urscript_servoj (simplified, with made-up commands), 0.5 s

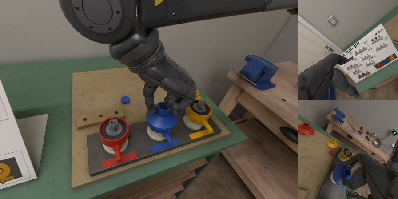R joints 157 23 -114 110 -51 114 -10, 384 -159 123, 0 1 -100, -16 -99 -1, 34, tips 15 22 124, 25 71 125, 7 72 125, -10 43 57, -22 41 51. L joints 36 122 31 93 122 -99 19, 329 402 333, 0 0 -100, -100 0 0, 96, tips 15 12 123, 21 -106 124, 4 -106 125, -13 -107 122, -28 -104 102. Torso joints 130. Base. Head -22 30. Camera 203 -32 345, 66 -32 -68, -36 -93 9
right: servoj([2.7343, 0.4015, -1.9893, 1.9202, -0.8823, 1.9820, -0.1754])
right: rq_move(165)
right: set_thumb([0.015, 0.022, 0.124])
right: set_index([0.025, 0.071, 0.125])
right: set_middle([0.007, 0.072, 0.125])
right: set_ring([-0.010, 0.043, 0.057])
right: set_little([-0.022, 0.041, 0.051])
left: servoj([0.6272, 2.1363, 0.5359, 1.6228, 2.1318, -1.7302, 0.3274])
left: rq_move(0)
left: set_thumb([0.015, 0.012, 0.123])
left: set_index([0.021, -0.106, 0.124])
left: set_middle([0.004, -0.106, 0.125])
left: set_ring([-0.013, -0.107, 0.122])
left: set_little([-0.028, -0.104, 0.102])
set_torso([0.130])
set_base([0.000, 0.000, 0.0000])
set_head([-0.3795, 0.5157])

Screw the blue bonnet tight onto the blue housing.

right: servoj([2.6930, 0.6870, -1.7169, 2.2808, -1.3542, 1.7964, -1.0840])
right: rq_move(28)
right: set_thumb([0.015, -0.003, 0.124])
right: set_index([0.024, 0.096, 0.125])
right: set_middle([0.007, 0.096, 0.125])
right: set_ring([-0.010, 0.040, 0.063])
right: set_little([-0.021, 0.040, 0.058])
left: servoj([0.6264, 2.1365, 0.5359, 1.6220, 2.1318, -1.7300, 0.3270])
set_base([0.000, 0.000, -0.0001])
set_head([-0.3769, 0.5158])
